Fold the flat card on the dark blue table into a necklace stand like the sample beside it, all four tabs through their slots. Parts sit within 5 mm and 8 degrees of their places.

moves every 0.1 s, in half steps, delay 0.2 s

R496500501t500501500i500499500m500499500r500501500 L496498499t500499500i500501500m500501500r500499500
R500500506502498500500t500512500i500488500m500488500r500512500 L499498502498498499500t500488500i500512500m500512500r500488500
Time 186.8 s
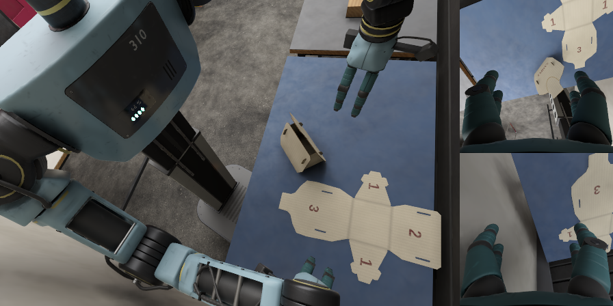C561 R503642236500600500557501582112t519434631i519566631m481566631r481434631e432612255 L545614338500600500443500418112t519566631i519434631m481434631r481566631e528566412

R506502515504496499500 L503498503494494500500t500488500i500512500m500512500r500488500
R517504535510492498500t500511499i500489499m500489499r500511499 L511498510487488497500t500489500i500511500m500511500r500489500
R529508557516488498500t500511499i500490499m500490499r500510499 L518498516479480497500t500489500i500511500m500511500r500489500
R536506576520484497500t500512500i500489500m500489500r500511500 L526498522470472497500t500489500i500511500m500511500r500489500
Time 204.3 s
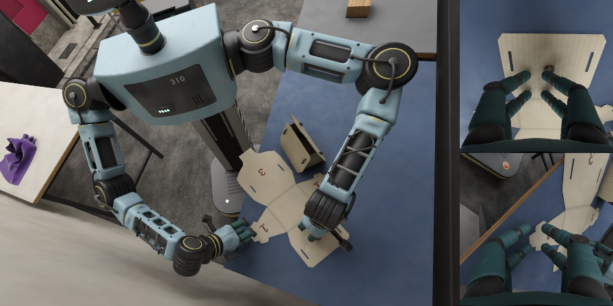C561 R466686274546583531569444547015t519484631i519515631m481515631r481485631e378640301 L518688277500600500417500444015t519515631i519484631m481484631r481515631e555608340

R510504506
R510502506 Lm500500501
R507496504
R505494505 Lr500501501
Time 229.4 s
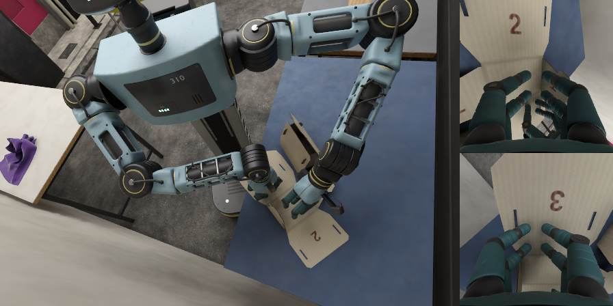C561 R483688308500600500582500557015t519484631i519516631m481515631r481484631e407632304 L504678288454584471430446454015t519516631i519484631m481484631r481515631e562604368

L500524498511500479500
L498516500509500485500
Rm500501500r500499501 L498510500
hold
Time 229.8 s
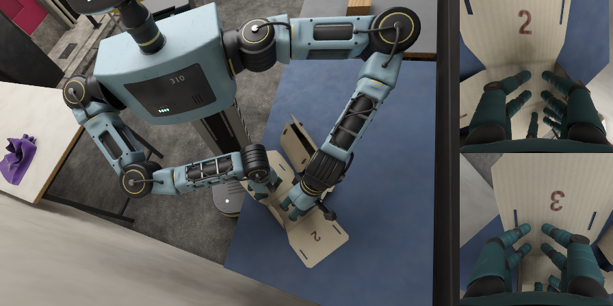C561 R483688308500600500582500557015t519484631i519516631m481515631r481484631e407632304 L504684288467592478423460450015t519516631i519484631m481484631r481515631e561606359

hold
R498514500r500499501
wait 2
Rr500499501 L500488502499500502500
Rm500499500 L507474504
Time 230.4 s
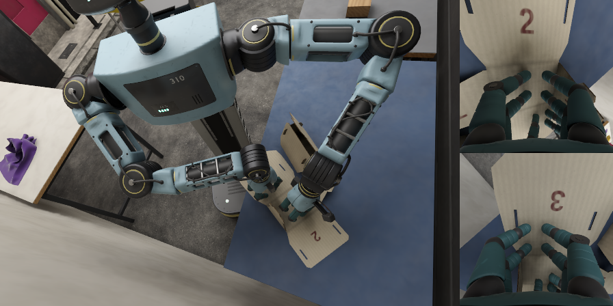C561 R483688308500600499582500557015t519484631i519516631m481516631r481484631e407632304 L503685288469593480422463450015t519516631i519484631m481484631r481515631e561606357

L525452516495500505500
L545440530496500507500
L567442545494500510500
L582452556493500512500
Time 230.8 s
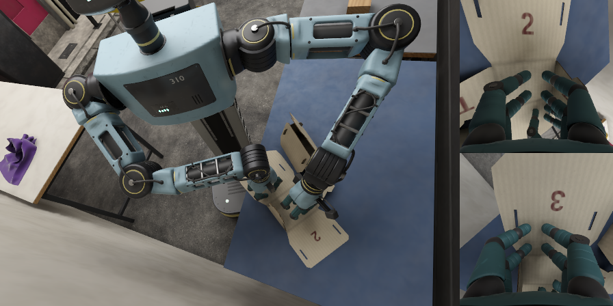C561 R483688308500600500582500557015t519485631i519516631m481516631r481484631e407632304 L506680289467592478423460450015t519516631i519484631m481484631r481515631e561605361

L592470561493500512500e489482618
L597484564493500512500e480488610
L599502564493502512500e478494594
L594516563493502512500e478498576
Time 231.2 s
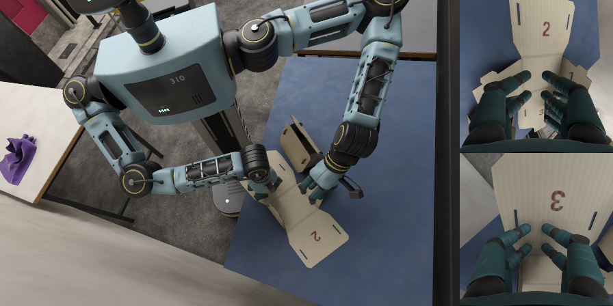C561 R483688308500600499582500557015t519484631i519516631m481516631r481484631e407632304 L519673298461588474426453452015t519516631i519484631m481484631r481515631e561601379

L582536554494502510500
L562548542494500508500
L537548524497500505500
L513540509497500503500
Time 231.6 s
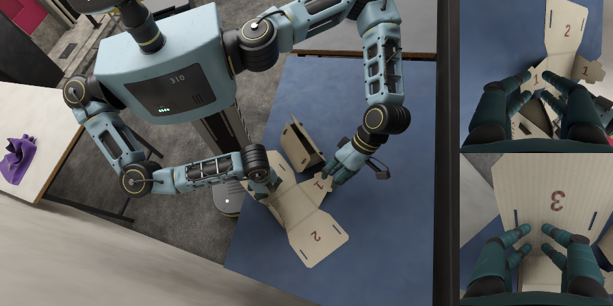C561 R483688308500600499582500557015t519484631i519516631m481516631r481484631e407632304 L535676307455584471429446455015t519516631i519484631m481484631r481515631e558600393

Rr500500501 L493528498
Rt499501501 L483518490
L478510487
L473500484
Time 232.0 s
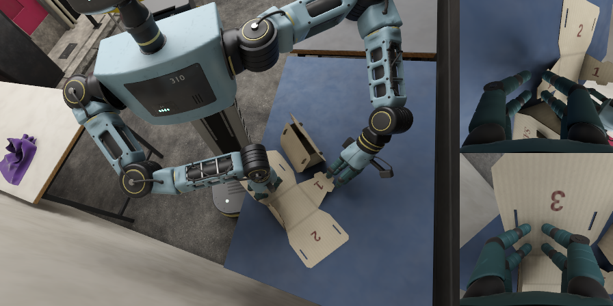C561 R483688308500600499582500557015t519484631i519516631m481516631r481484631e407632304 L537682309453583470430444456015t519516631i519484631m481484631r481515631e558601393

L473476484
Rr500499500 L473452482
L470440481
L466442480
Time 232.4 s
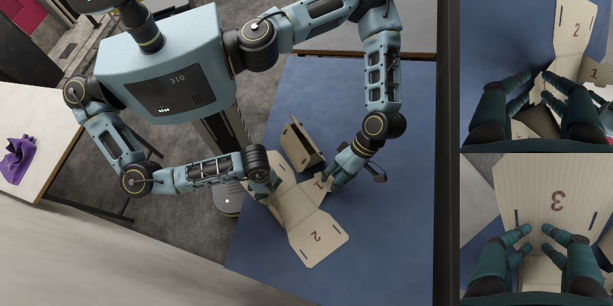C561 R483688308499600500582501557014t518485631i519516631m481516631r481485631e407631304 L533681306453583470430444455015t519516631i519484631m481484631r481515631e558601391

Rt500499500 L461450477
L458456473500500502500
Rm500499500 L453462470496500507500m500501500
Rm500499500r500499501 L451466469493500514500
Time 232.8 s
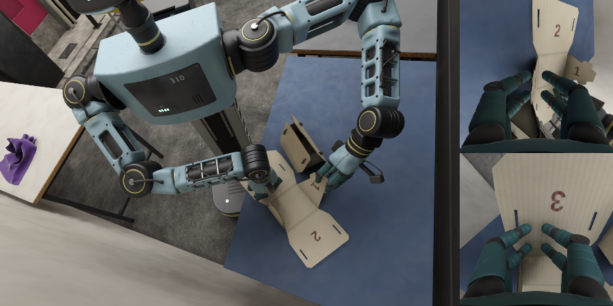C561 R483688308499600500582500557015t518485631i519516631m481515631r481484631e407632304 L527672303454583470430444455015t519516631i519484631m481484631r481515631e558600391

L446474466488500519500e504510483
L446482464487500522500m500502500e503512481
Rt500500501 L443494463488500517500
L441504463
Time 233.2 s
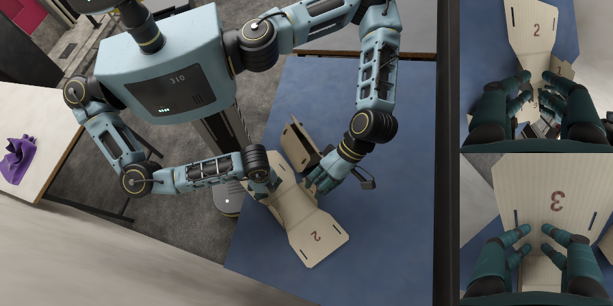C561 R483688308500600500582500557015t518484631i519515631m481515631r481484631e407632304 L519666298447578466434438458015t519516631i519484631m481484631r481515631e559600388

Ri500500501 L441518463499500502500
L444532467503500495500
L453546470509500485500
L464556478513500478500
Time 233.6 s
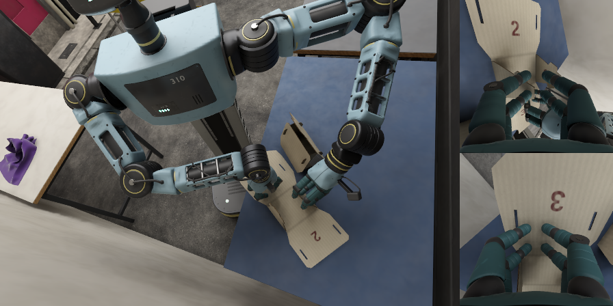C561 R483688308500600500582500557015t518485631i519515631m481515631r481484631e407632304 L509667291443574464438433460015t519516631i519484631m481485631r481515631e561602382

Rm500501500 L476560485516500473500
L483558492517500471500
L491550496517500471500m500499500
L495540497516498473500
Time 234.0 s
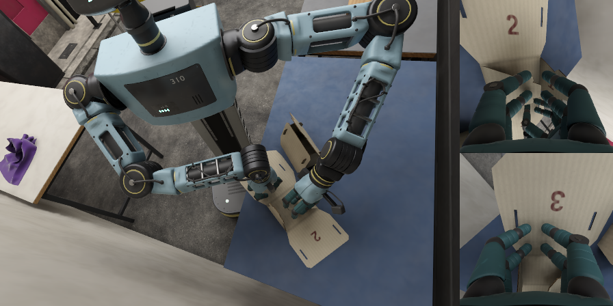C561 R483688308500600500582500557014t518485631i519515631m481515631r481484631e407632304 L504677288452583470430444456015t519516631i519485631m481485631r481515631e562604369

L498530499513498478500e494504452
L500522500510500483500e495498462
Ri500501500 L500512500507500488500
L498508500
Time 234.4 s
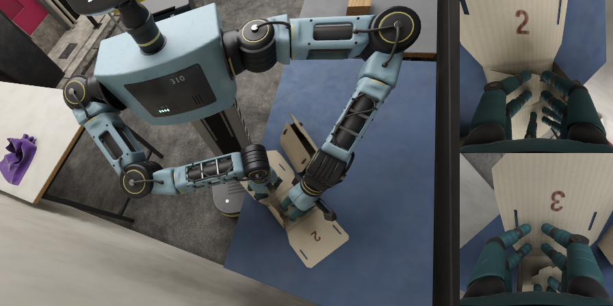C561 R483688308500600500582500557014t518485631i519515631m481515631r481484631e407632304 L503684287465591478423458451015t519516631i519485631m481485631r481515631e561605360

L498504500501500498500i500499500
Rt501499500r500499501
Lm500498501
Li500497501
Lm500497501
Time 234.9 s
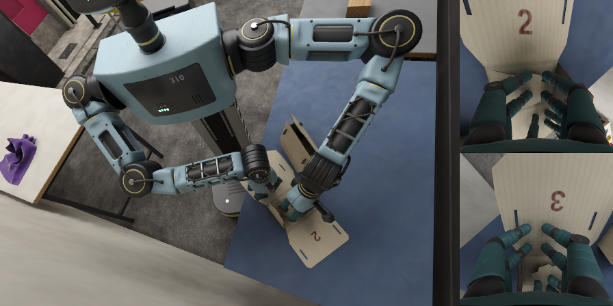C561 R483688308500600500582500557015t519485631i519516631m481515631r481484631e407631304 L503685287469593480422463450014t519516631i519486630m481486630r481515631e561605356

Rt500499501
Li500497501m500496501
Li500496501
hold
Lm500496502
hold
Lm500496502
Li500499501m500495502
Li500501500
Ri500500501m500500501 Li500502500
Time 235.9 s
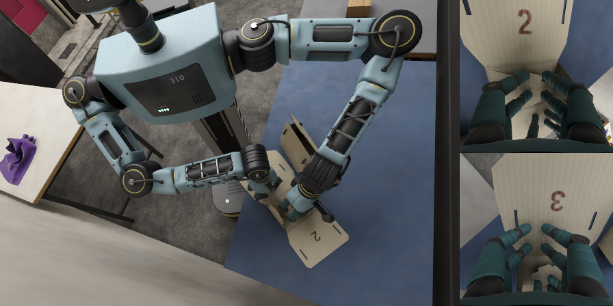C561 R483688308500600500582500557014t519485631i519516631m481515631r481484631e407631304 L503685287469593480422463450016t519516631i519483632m481486631r481515631e561605356

L498500500500500500500m500494502
L498492500503500495500
L498478500508500490500
Rm500501500 L498460500512500481500m500495502
L496444499516500475500m500497501
Rt499499501 L496436499517500471500m500501500
R498514500500500500500i500501500m500502500 L498434499519500470500m500503499
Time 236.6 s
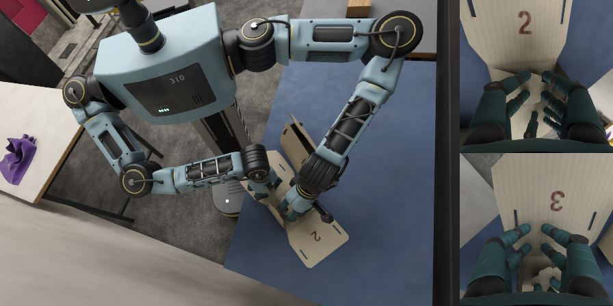C561 R483688308500600500582500557014t519484631i519515631m481515631r481484631e407631304 L503682287473595483420469449015t519516631i519484631m481481632r481515631e560604355

Rm500501500 L498434499519500470500m500504499
L496442499518500473500m500503499
Re500506502 L496456499515502478500m500502499e485510458
L498472500e487526474
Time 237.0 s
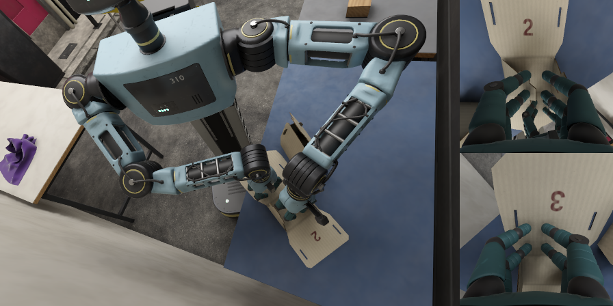C561 R483688308499600500582501557014t519485631i519515631m481516631r481484631e407631304 L503672287490599493416488446015t519516631i519484631m481482632r481515631e559602347

L498488500507500494500
L500494502
hold
hold
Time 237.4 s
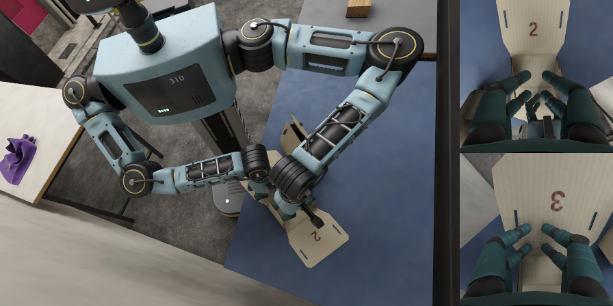C561 R483688308499600500582501557014t519485631i519516631m481516631r481485631e407631304 L503666287500600500415499447015t519516631i519484631m481484631r481515631e557604342

hold
hold
hold
Rm500500501 L510504508
